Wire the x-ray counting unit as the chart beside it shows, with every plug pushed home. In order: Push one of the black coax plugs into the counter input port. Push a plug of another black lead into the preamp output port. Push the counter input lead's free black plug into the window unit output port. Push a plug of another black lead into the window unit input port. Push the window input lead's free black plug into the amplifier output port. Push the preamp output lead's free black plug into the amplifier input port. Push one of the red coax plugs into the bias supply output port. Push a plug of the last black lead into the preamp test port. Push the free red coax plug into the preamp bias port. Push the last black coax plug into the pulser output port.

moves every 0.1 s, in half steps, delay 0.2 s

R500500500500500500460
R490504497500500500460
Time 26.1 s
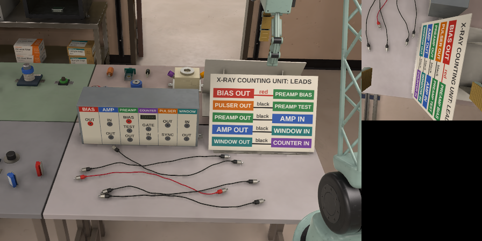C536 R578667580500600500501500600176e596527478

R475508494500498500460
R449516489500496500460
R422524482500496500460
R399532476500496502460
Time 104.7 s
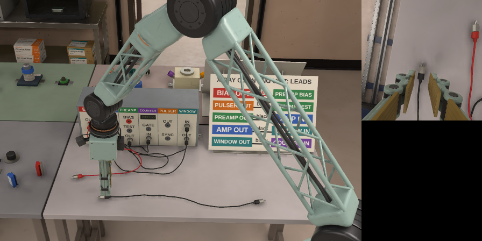C536 R442760509494600500493499600029e513585472

R500500500500500500500
hold
R500500500
R500508502
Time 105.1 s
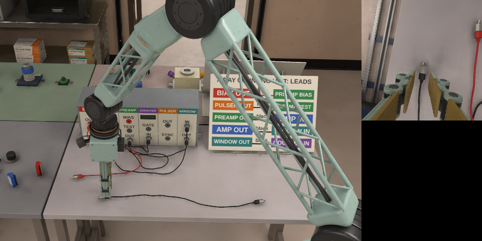C536 R442760509494600499493500600029e513585472

R500516502
R500522502
R500524500
R500522500500502500500
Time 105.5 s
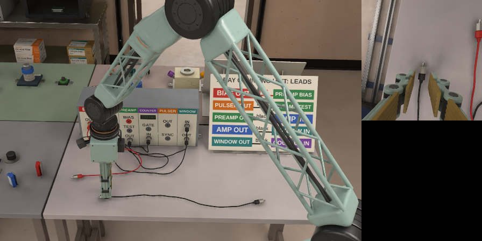C536 R442762509494600499493500600029e512586473

R500520500500502498471
R500512500
hold
R500500500
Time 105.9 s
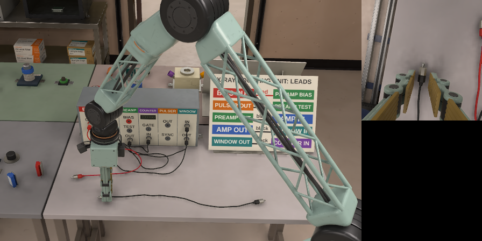C536 R442767509495600499494500600028e510589474

hold
hold
hold
hold
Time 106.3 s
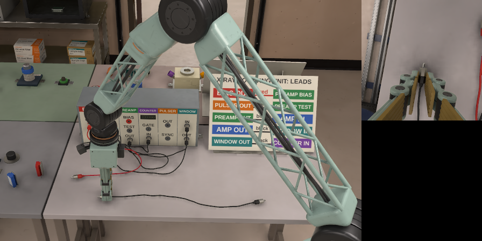C536 R442767509495600499494500600014e509589474

hold
R500488500
R500472500
R503444506500502500500
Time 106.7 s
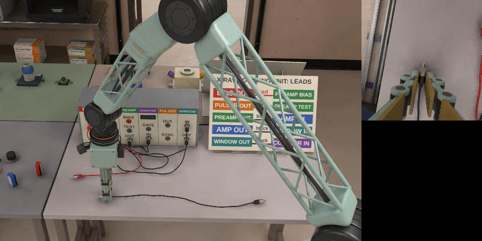C536 R442767509495600499494500600013e509589474

R503424514500508500500
R505412526500520500500
R506416538500534500500
R509422551500550498500
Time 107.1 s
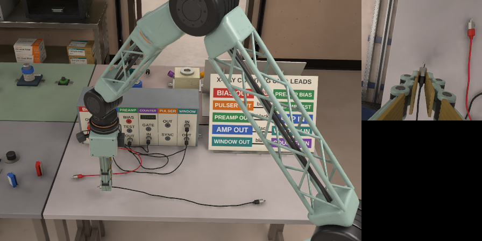C536 R443754511495600500498500600013e515584472

R512430561500560498500
R513444571500566498500
R516452579500568500500
R517462587502570500500
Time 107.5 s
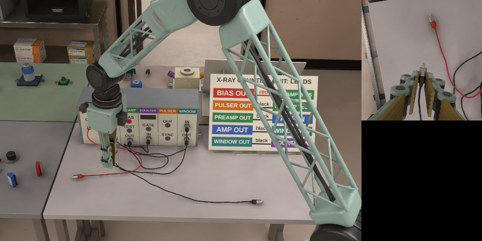C536 R446737524495600501541501591013e525577473

R517472591502570500500
R517486591502568498500
R517494593502568498500
R517508591504568500500
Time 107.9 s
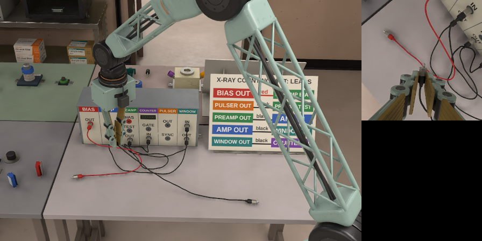C536 R449731540496600502576501565013e528578478

R517524589504566500500
R514542583504558500500
R511558573504548500500
R508568556504532500500
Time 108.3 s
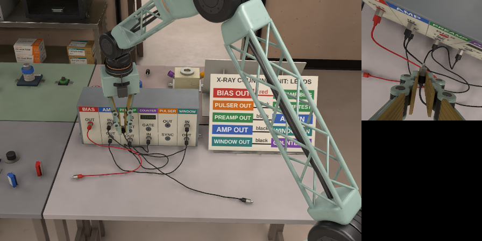C536 R453735562499600503599500516013e527586492

R504570538504518502500
R502558522504508502500
R501538510
R500518504
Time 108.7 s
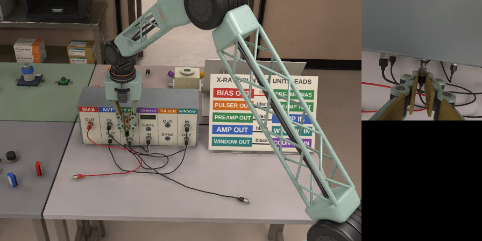C536 R455747570500600504600500499013e524593499

hold
hold
hold
R498500504
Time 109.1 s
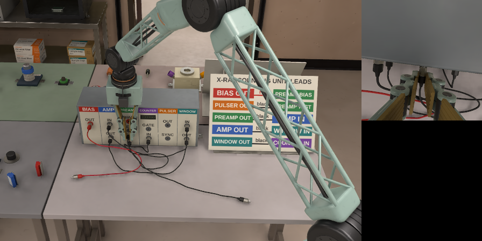C536 R455750571500600505600500499013e522595501

R497500510
R499500514
R500502516
R500502518
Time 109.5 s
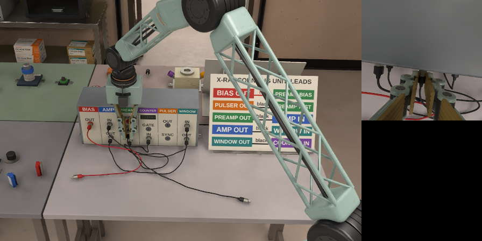C536 R454750573500600505600500499013e522596502

R498500524
R499500532
R498502536
R497502534
